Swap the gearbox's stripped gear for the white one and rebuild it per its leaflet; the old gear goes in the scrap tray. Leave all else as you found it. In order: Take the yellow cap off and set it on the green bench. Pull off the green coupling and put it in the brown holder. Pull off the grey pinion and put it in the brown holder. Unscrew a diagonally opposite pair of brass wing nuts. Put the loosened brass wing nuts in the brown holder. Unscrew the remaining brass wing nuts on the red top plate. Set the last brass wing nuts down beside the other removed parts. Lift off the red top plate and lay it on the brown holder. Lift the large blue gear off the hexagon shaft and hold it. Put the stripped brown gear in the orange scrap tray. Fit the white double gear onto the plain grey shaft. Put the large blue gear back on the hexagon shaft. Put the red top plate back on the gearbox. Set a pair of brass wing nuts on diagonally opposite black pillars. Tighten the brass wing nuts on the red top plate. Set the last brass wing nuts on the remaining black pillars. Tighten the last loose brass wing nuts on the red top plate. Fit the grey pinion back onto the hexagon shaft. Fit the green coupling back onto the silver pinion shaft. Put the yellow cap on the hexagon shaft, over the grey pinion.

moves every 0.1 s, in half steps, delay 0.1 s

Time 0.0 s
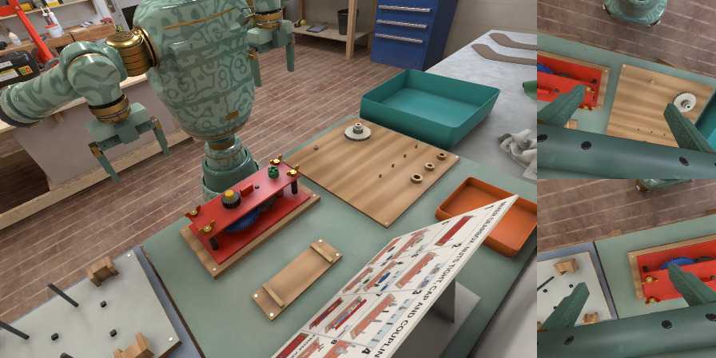C542 R419596371500600499577500564110e354562394 L498582438500600501576500564110e539521497

hold
B501498500
B504493500
R499500498 B509486499
L498500497 B513479499
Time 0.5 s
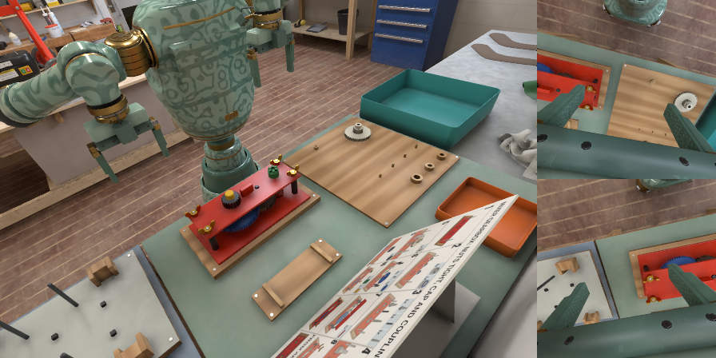C542 R418595369500600499577501564110e353562393 L497582437500600500576500564110e539521496

B517472499
B520467499
B523463498
B525459498
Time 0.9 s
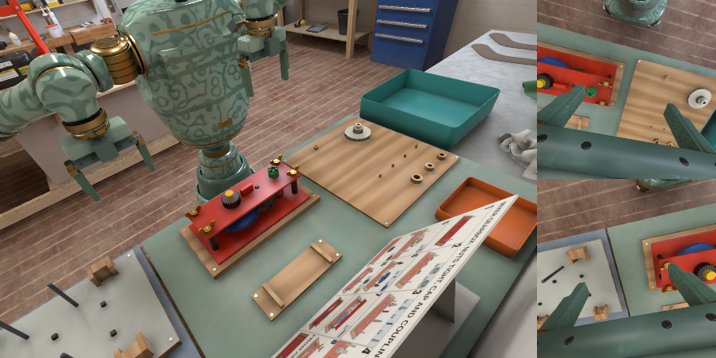C542 R413596355500600499577500564110e349562381 L492582423500600501577500564110e535521483

R500500500 B526457498
B526456498
B526457498
B525459499
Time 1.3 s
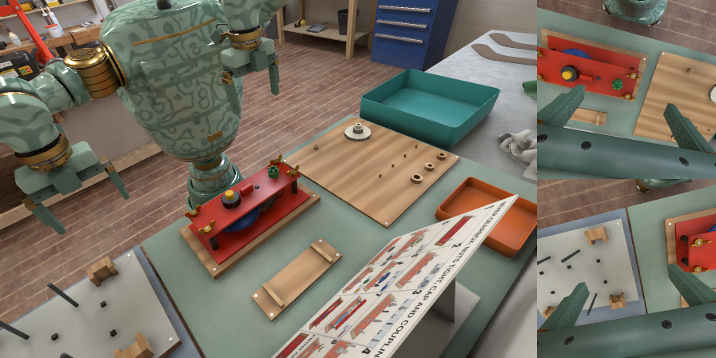C542 R405596335500600499577500563110e341562362 L485582402500600501577500564110e528521463

B523463499
B520467498
B516472498
B512479499
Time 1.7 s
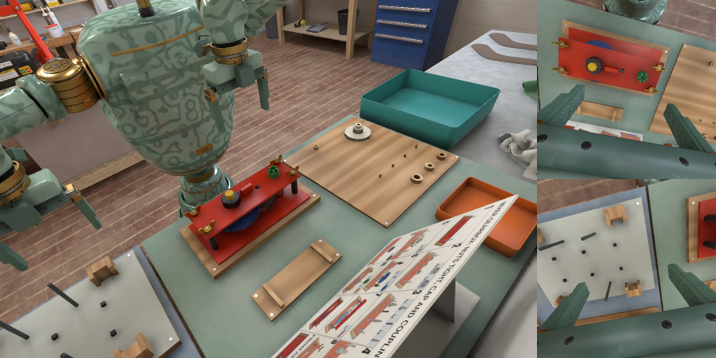C542 R399596318500600499578500563110e335562344 L479582385500600501577499563110e522521445

B509486500
hold
hold
hold
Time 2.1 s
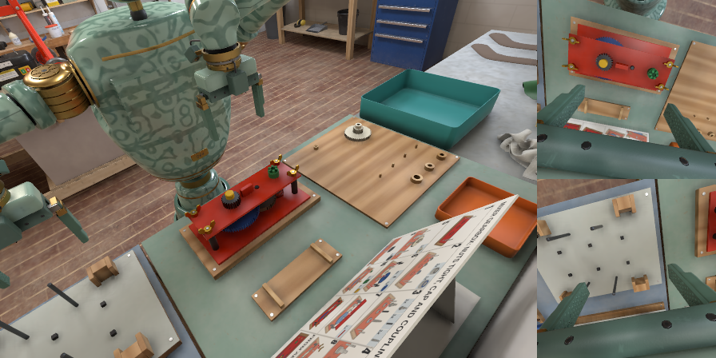C542 R397596313500600500578500563110e332562337 L477582379500600501577499563110e519521438

L500498503
hold
hold
hold
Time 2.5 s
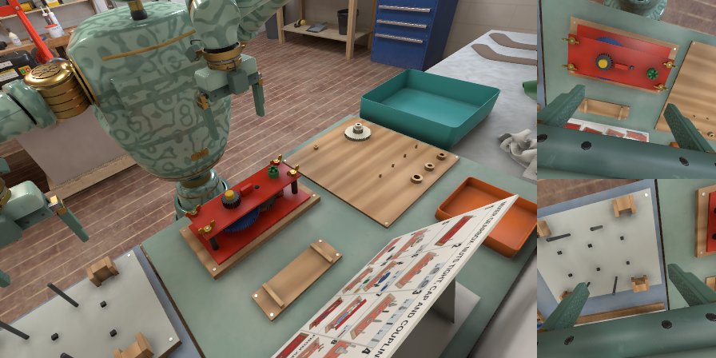C542 R397596313500600499578500563110e332562337 L477582379500600501577499563110e519521438

hold
hold
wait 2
R501500502
R506500501499500498500
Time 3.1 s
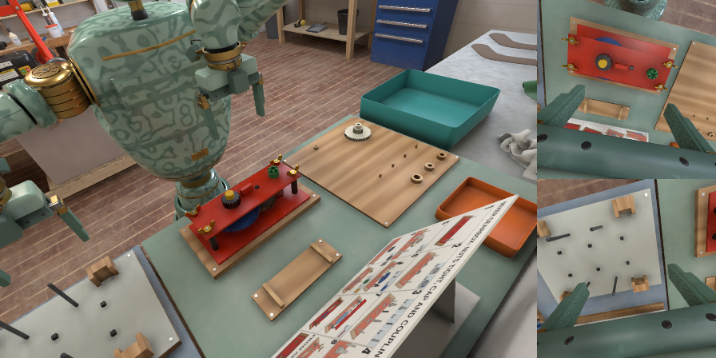C542 R397596313500600499578500563110e332562337 L477582380500600501577500563110e519521438

R513502501499502496500
R518502501498502494500
R523504501497502492500
R529506499496502491500e503498498
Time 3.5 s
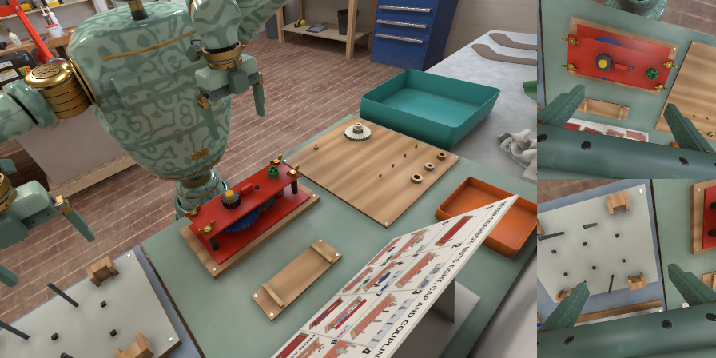C542 R400596313503600498578498562110e333562337 L477582380500600501577500563110e519521438

R536506499495504486500e503496498
R543504498493504483500e503498498
R548504498491502481500e509500496
R555502494490500480500e511500495
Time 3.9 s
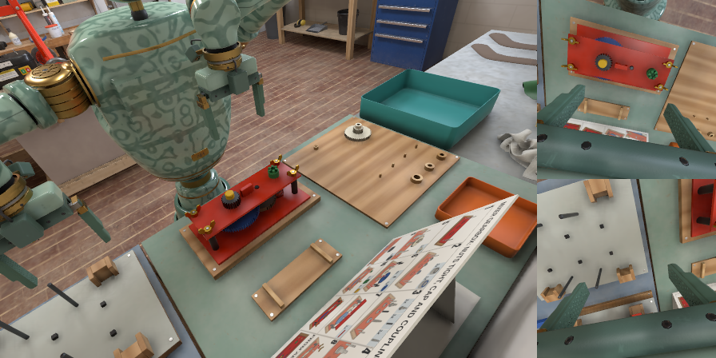C542 R408598313513599494579493560110e334562336 L477582380500600501577499563110e519521438

R561502493490498475500e511502495
R569498492487498472500e511502495
R576494492485496469500e511500495
R581486493483492466500e511500495
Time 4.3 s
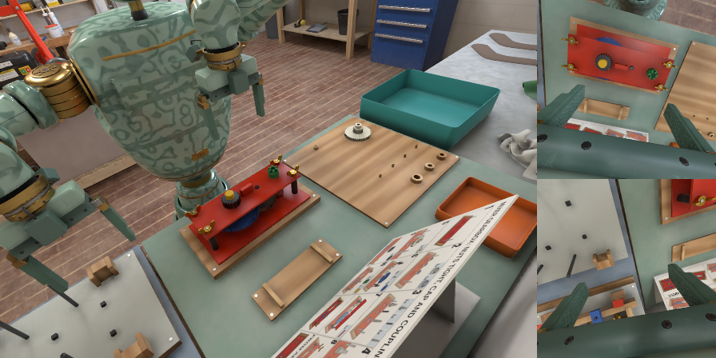C542 R422598311530594486577485562110e337563335 L477582380500600501577499563110e519521438

R586480492479490464500e506502495
R591472496476486460500e511502495
R596464502474482457500e511502495
R596454510472478454500e511500495
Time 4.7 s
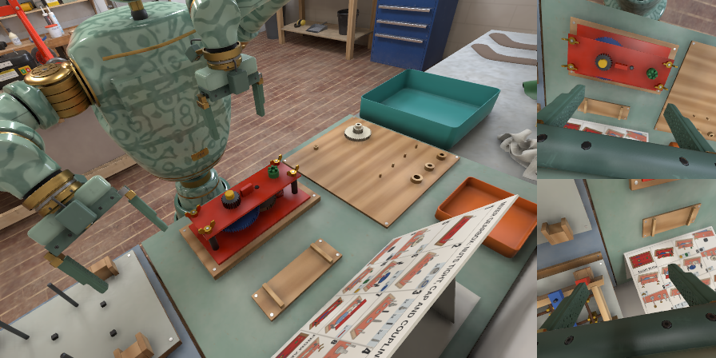C542 R440594309555581477566476571110e340563333 L477582380500600501577499563110e519521438

R595444518468474452500e514500495
R594430524462470451500e515502494
R589412527455466448500e520500493
R580400526445466448500e517500493
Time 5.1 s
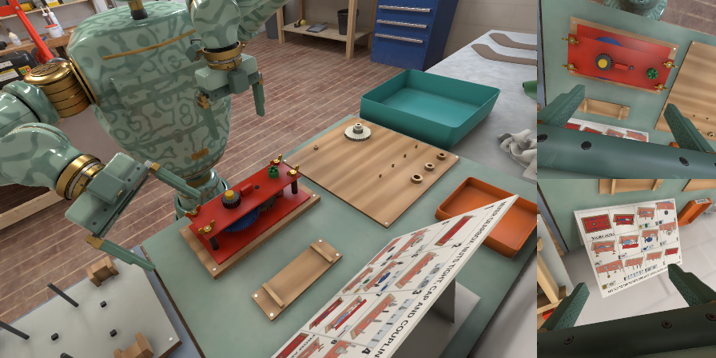C542 R460581313582551474542478588110e343563332 L477582380500600501577499563110e519521438

R566390523439468450500e520500493
R551390530434468454500e523500494
R539394541431468459500e523500494
R532404558429466463500e520500493
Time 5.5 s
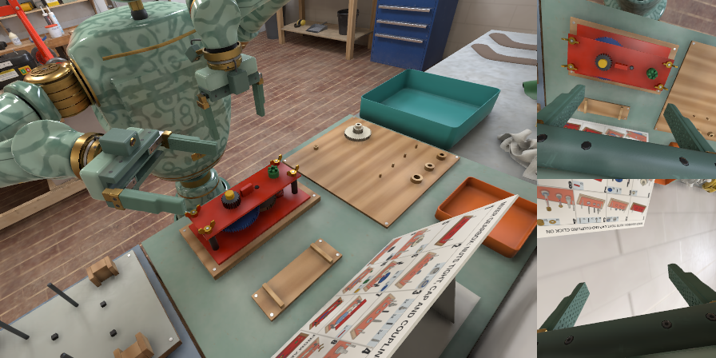C542 R474559319598511482517511598110e348562330 L477582380500600501577499563110e519521438

R526418573428464466500e523500494
R515438585426460470500
R508458596425458475500
R502478598427458481500e523500494
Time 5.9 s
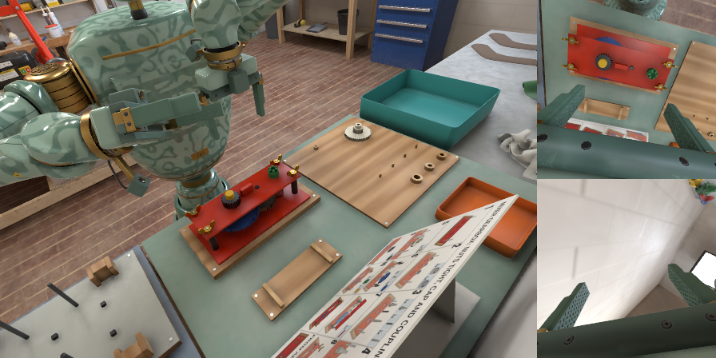C542 R478544335598486511499558581110e352561329 L477582380500600501577500563110e519521438

R496494597428456486500e525498494
R490510591430456492500e528494494
R485520582432456498500e528490494
R482534567435458505500e528490494
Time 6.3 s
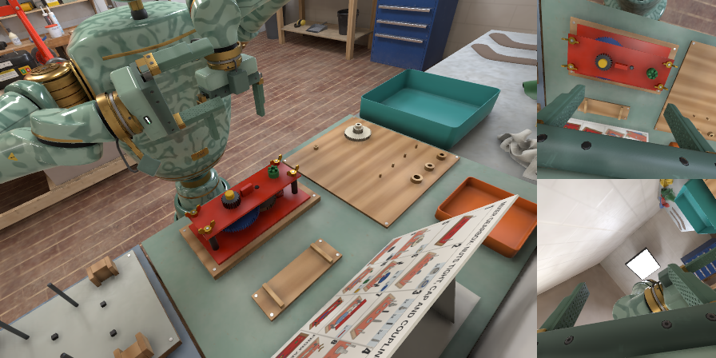C542 R477544354588494546486591539110e357560328 L477582380500600501577500563110e519521438

R481544546437464511500e526488496
R480548527440470516500e529488496
R480548510445478523500e528486497
R481544494448486528500e530484498
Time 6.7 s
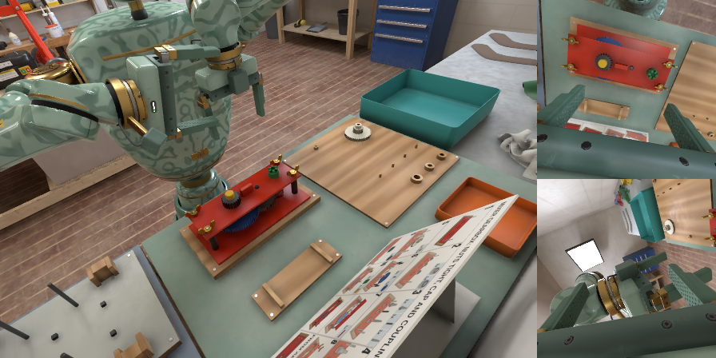C542 R474553363574527562473596491110e363558327 L477582380500600501577499563110e519521438

R480540482452494532500e529478499
R477538475455502540500e527472500
R476536470457512543500e526468501
R474532467460520544500e524464502
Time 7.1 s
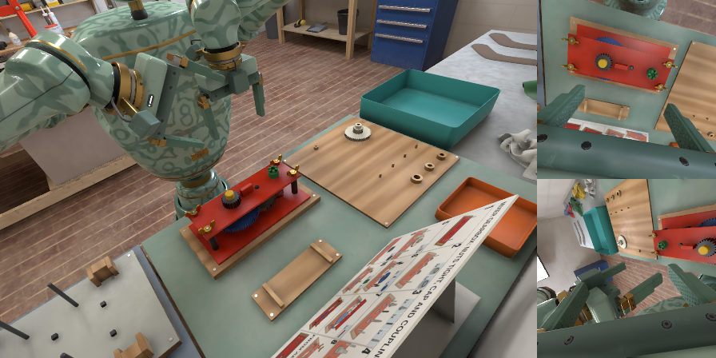C542 R469562358560563549451578460110e368554326 L477582380500600501577499563110e519521438

R470528465462524543500e521458505
R464526464462528543500e519458506
R458528469459528542500e519452509
R453540482463516541500
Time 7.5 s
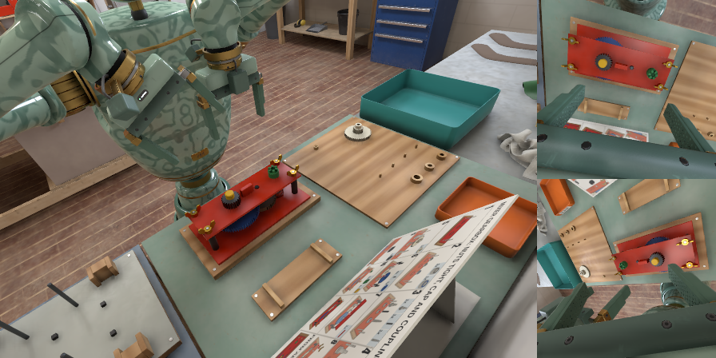C542 R463568351543588518424546455110e372547327 L477582380500600501577499563110e519521438

R454552498471500538500
R455558510482488533500e510474507
R459552515491482529500e505476506
R459544515496482525500e505480506
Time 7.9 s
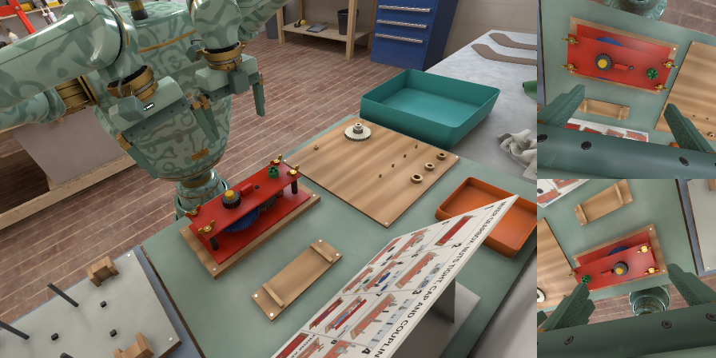C542 R453579351519598501416517448110e375540329 L477582380500600501577500563110e519521438

R463538514498486521500e506486505
R468532511497488517500e500490503
R474524509498490514500e502490503
R480518507500492510500e504496502
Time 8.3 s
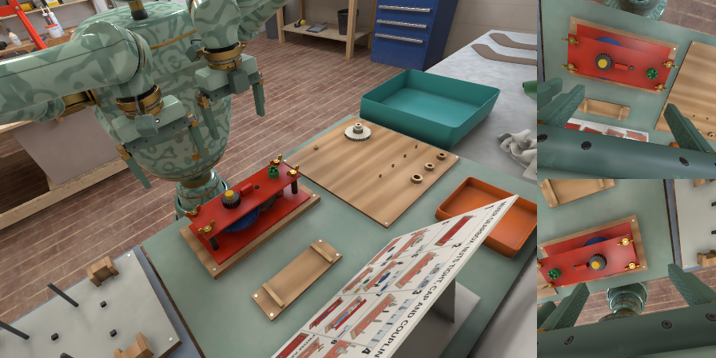C542 R446587353505600500420504440110e376536330 L477582380500600501577500563110e519521438

R486510505500496507500e501496502
R491504501501498504500
hold
hold
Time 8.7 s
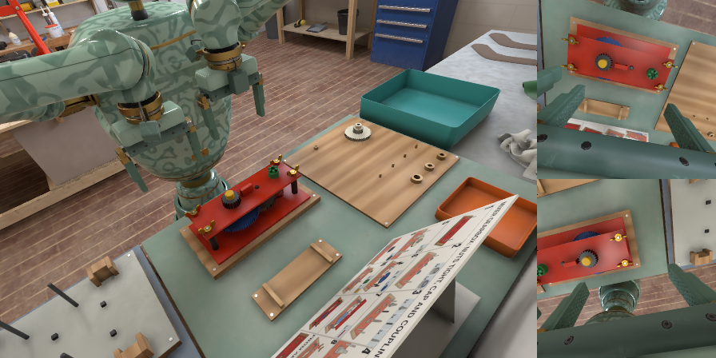C542 R444589354500600500422500437110e376535330 L477582380500600501577500563110e519521438

R501500502
hold
L502500496497500500500
L503500490493500500500
L504498482490500500500
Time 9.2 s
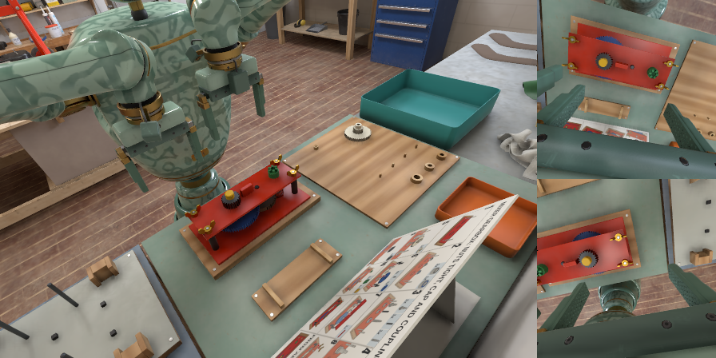C542 R444589354500600500422500437110e376535330 L477582379500600499577500563110e519521438

L507498475484502499500e504500505
L509498469480502500500e503496508
L512496462477502499500
L514492455472504498500
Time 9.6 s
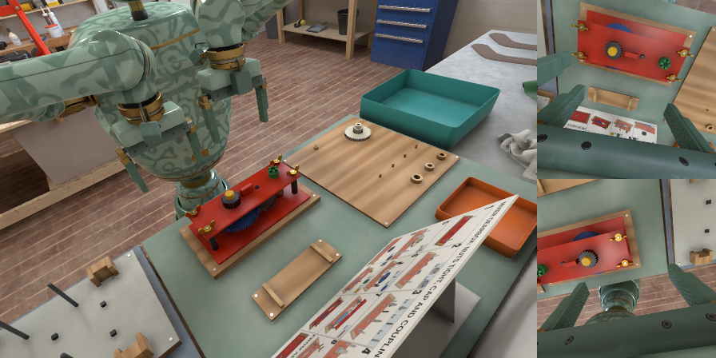C542 R444589354500600500422500437110e376536330 L479582373500599488578507562110e520522439

L516488447466506497500e513506511
L518482443463508497500e509500513
L517474438459510495500e512504513
L519468434455512493500e515508514
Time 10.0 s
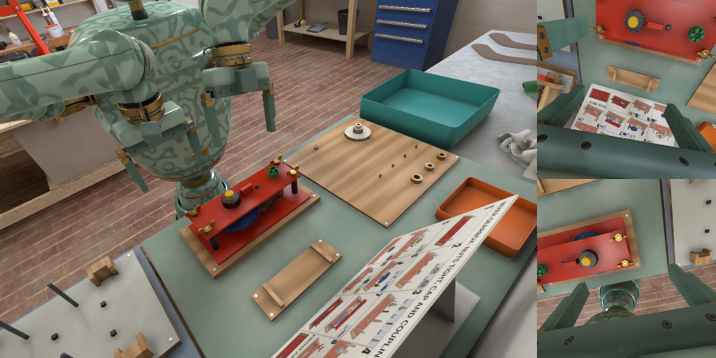C542 R444589354500600500422500437110e376535330 L483579362501594465581520555110e522523441

L518458433451516494500e516510515
L515448432449520490500e517510517
L510440436446524487500e520512520
L505430442442528485500e518508521
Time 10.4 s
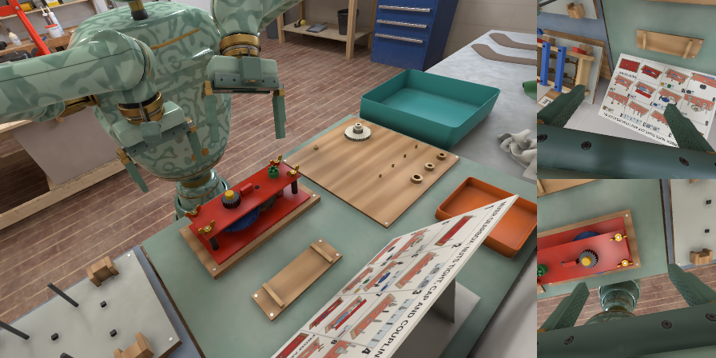C542 R444589354500600500422500437110e376535330 L486570347500576435588531535110e525525443

L499424451443532482500e518510521
L493416460442536478500e520512525
L484414475441540473500e520518520
L473416490440544469500e520516525
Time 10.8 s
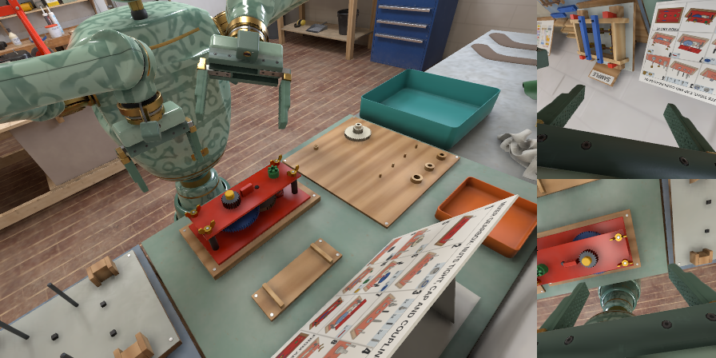C542 R444589354500600500422500437110e376535330 L486554337489545411597525501110e529527447

L465420506443546465500e520518525
L456430522445548461500e518518521
L447446536448552459500e519520523
L443462551452554454500e518518524
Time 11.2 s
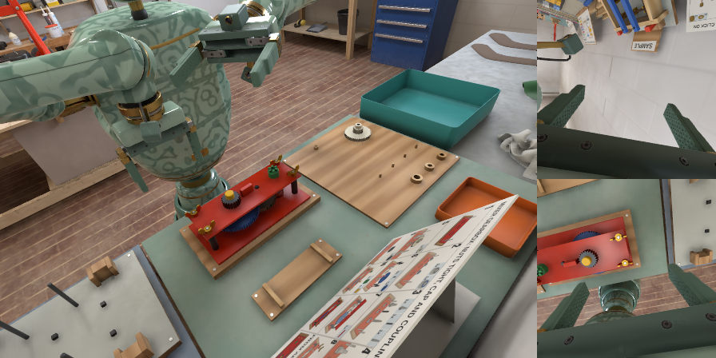C542 R444589354500600500422500437110e376535330 L478539339465514407593493464110e532529452

L441482565454554450500e519520526
L441502575460556448500e514514522
L445524584466556446500e514516522
L451544590472556444500e511514519
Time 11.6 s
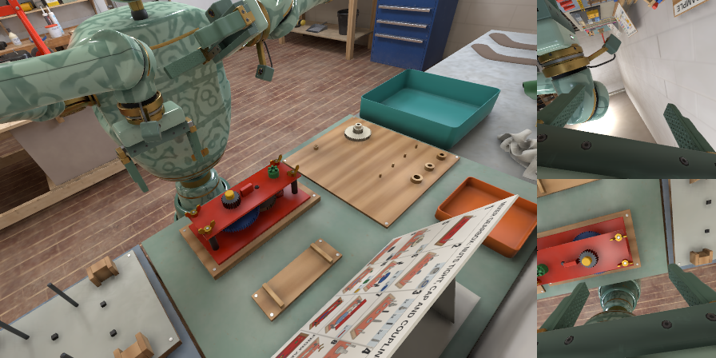C542 R444589354500600500422500437110e376535330 L466536352434506425562448441110e535532457

L463562591478556442500e511510522
L478576592485554439500e506506515
L494588591493550439500e507508517
L512592585497546438500e506506515
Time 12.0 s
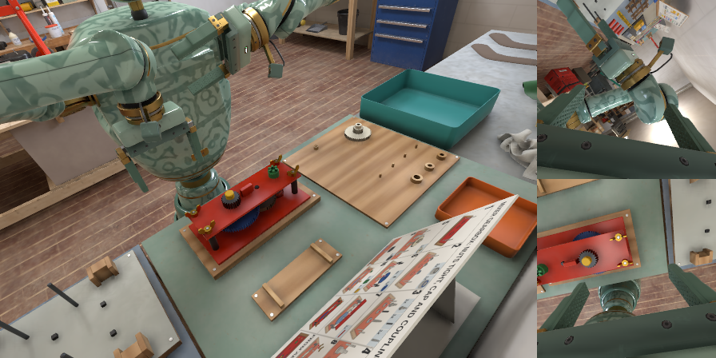C542 R444589354500600500422500437110e376535330 L460550371417529452510423437110e538535462

L531594577500540438500e505506514
L548592569505534439500e504504512
L563586563508528440500e505506514
L573576556509524441500e504504512
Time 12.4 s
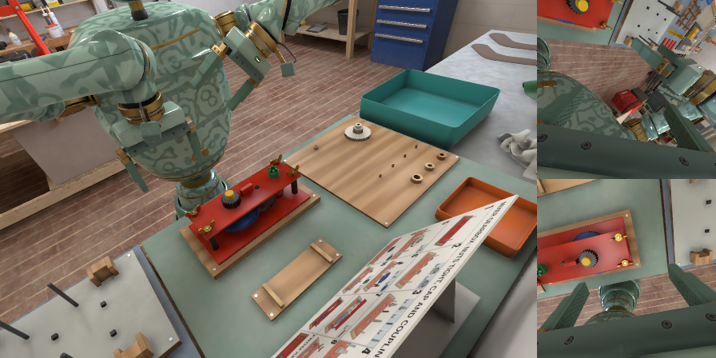C542 R444589354500600500422500437110e376535330 L467569387427563474460430440110e539536465

L578566550512518445500e503502510
L581556543513512446500e503500510
L580546538514508451500e503500510
L577536535512506455500e501500509
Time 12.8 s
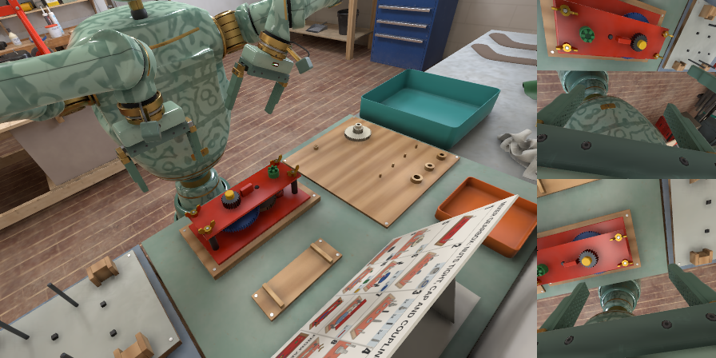C542 R444589354500600500422500437110e376535330 L484583396454588487431456443110e540537468

L574526530512502459500e501500509
L569518527510498463500e502504506
L562512524509496469500e503506508
L554508523509496471500e502502506
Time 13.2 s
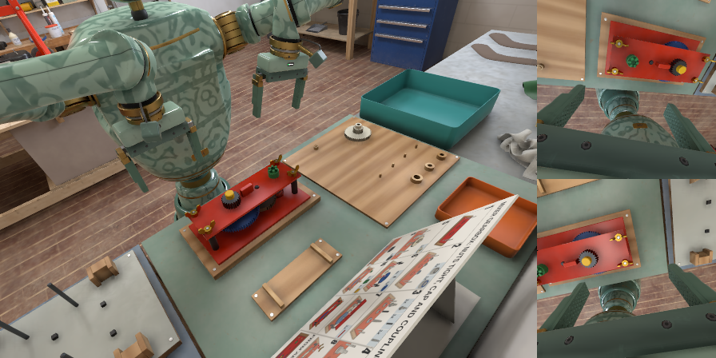C542 R444589354500600500422500437110e376535330 L499588402480598494422480441110e541538471

L544506520507496475500e500500503
L535502514506496481500e500498503
L527502513505496484500e500500500
L521498509503498488500e500500500
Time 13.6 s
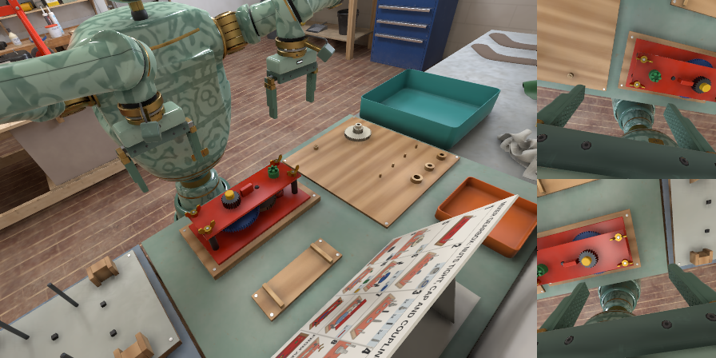C542 R444589354500600500422500437110e376536330 L508589406495600499422496438110e541539472

L512498506
L505500504500500497500
hold
hold
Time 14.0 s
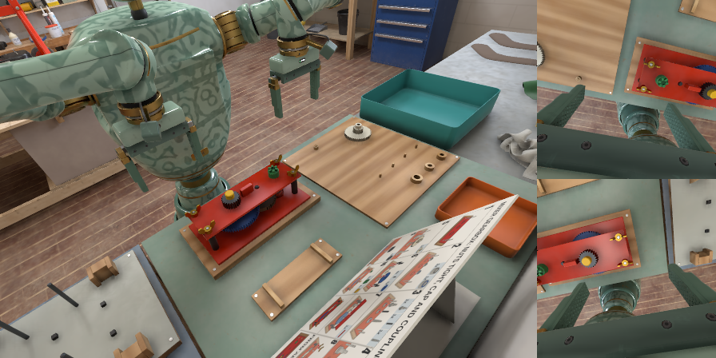C542 R444589354500600500422500437110e376535330 L510589407500600500422500437110e541539473

hold
hold
hold
L498498501
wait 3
R500504500e500508497 L500506500e500508497
R500518500e505526494 L500518500e505528494
R499536498e506548488 L500536500e510548490
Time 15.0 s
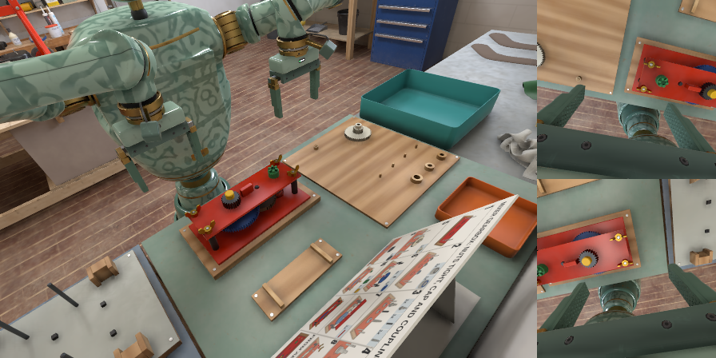C542 R444590354500600500422500437110e376536330 L510590407500600500422500437110e541539472

R500550497e507560485 L502550499501498502500e513558491
R502554499501500502500e508564484 L502554499e515562489
R500550500e508560484 L500550500e513560491
R498542501e507554485 L498544501e513556491
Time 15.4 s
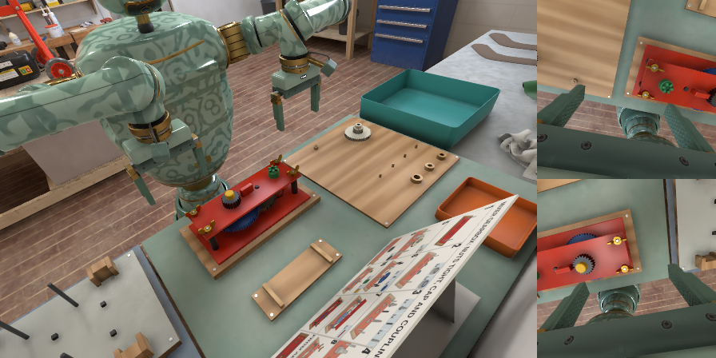C542 R444600353499600501422500437110e377547327 L510599407499600500422500437110e544551471

R498542501e507554485 L498542501e512556489
R500540503e507554485 L498540501e512554489
R500534503499500498500e505548486 L498532501e511546492
R497518502e505538489 L498518504499500498500e509538491
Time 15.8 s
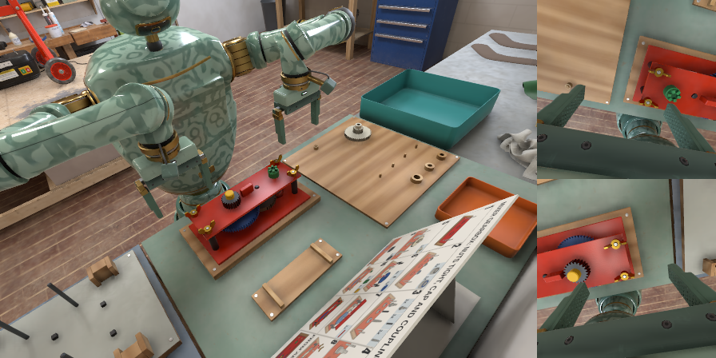C542 R444609353499600501422500437110e379559324 L510609407499600500423500437110e547563469

Re503522493
hold
R500498503
hold
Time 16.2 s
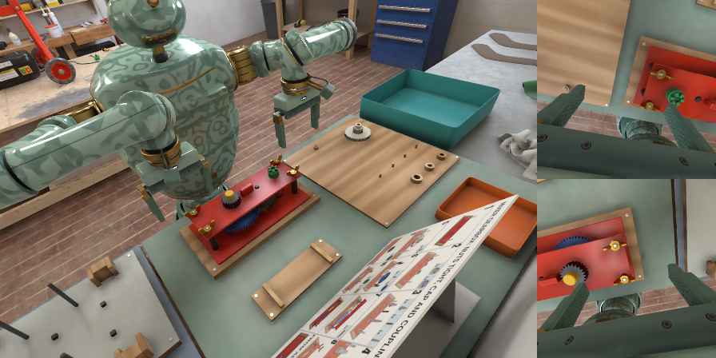C542 R444611353500600500422500437110e379564322 L510611407500600500423500437110e548568468

hold
R513502511500500500460
R530500525500500500460
R552500541500498500460
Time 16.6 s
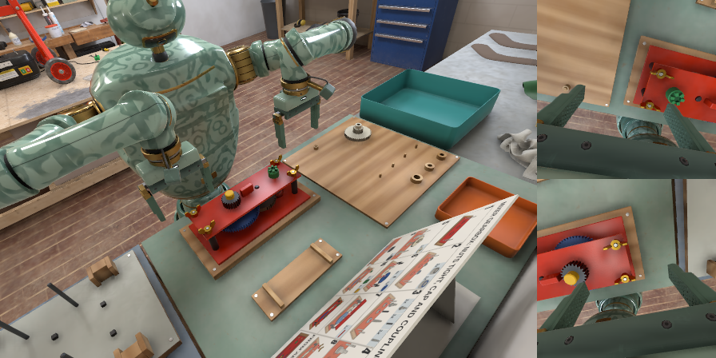C542 R445611354500600500422500437098e381564322 L510611407500600500423500437110e548568468

R566504553499498498470
R571516557499500498500
R564528555
R543540538
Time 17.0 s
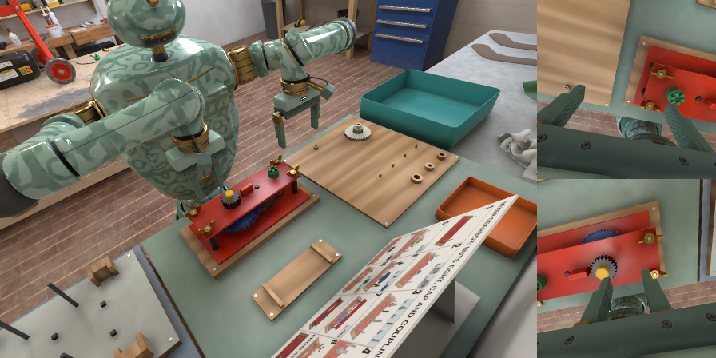C542 R458613364500600500422500437041e398564325 L510611407500600500423500437110e548568468

R522546521
R507542507
R501530502
R498516501
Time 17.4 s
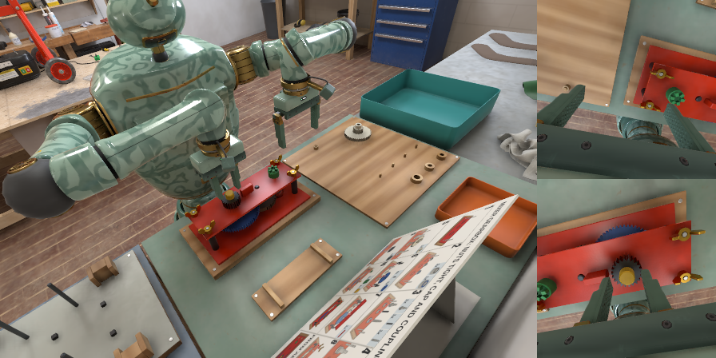C542 R464621370500600500422500437041e406569327 L510611407500600500422500437110e548568468

hold
hold
hold
R500500500499500498471 L498498501500500500460
L498498501500500500460
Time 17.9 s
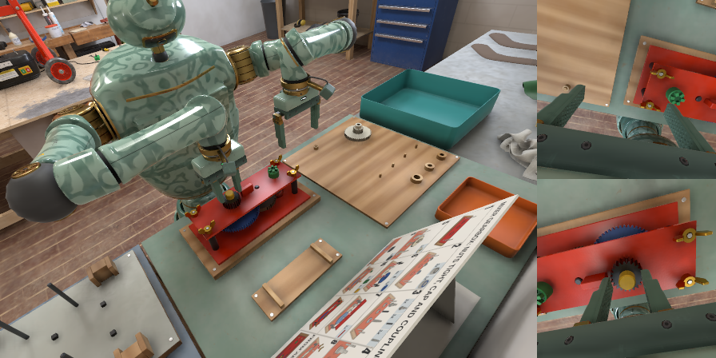C542 R464623370500600500422500437041e406570327 L510611407500600500423500437110e548568468

R498500501500500500500 L498498501500502500460
L500500500500502500477
L500500500500500500500
hold
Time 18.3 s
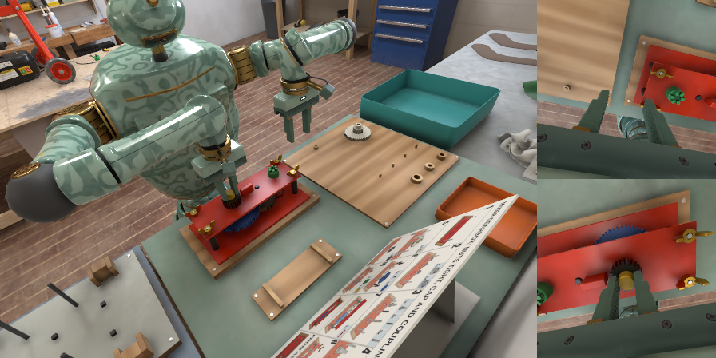C542 R464624370501600499422500437021e406570327 L510611407500600500422500437048e548568468

R498496501
R498488501
R500480500 L492498496
R500476500 L478498486
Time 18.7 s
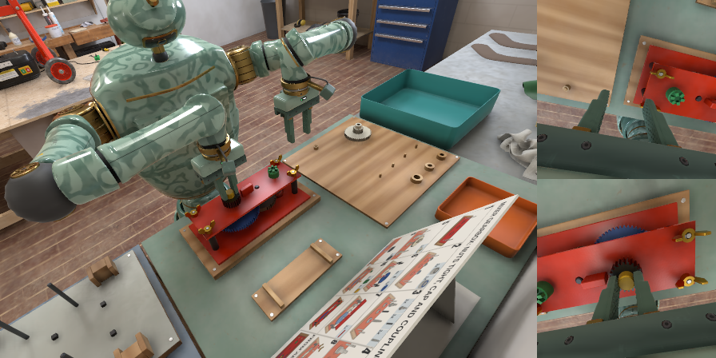C542 R464623370501600500422500437021e406570327 L510611407500600500422500437048e548568468

R495474489 L460500472
R488472467 L443502455
R481474437 L431510446
R474484413 L430528447
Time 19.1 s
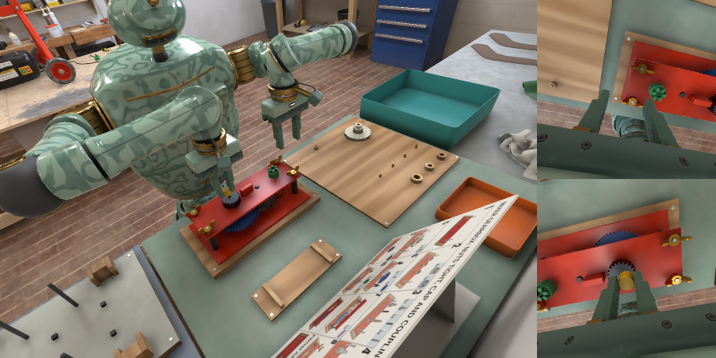C542 R463617365501600499422500437021e403567326 L501611400500600500422500437048e546567458

R469494396 L443544459501500502500
R469498392 L464554474
R469500392 L485552489
R470500393 L495544496
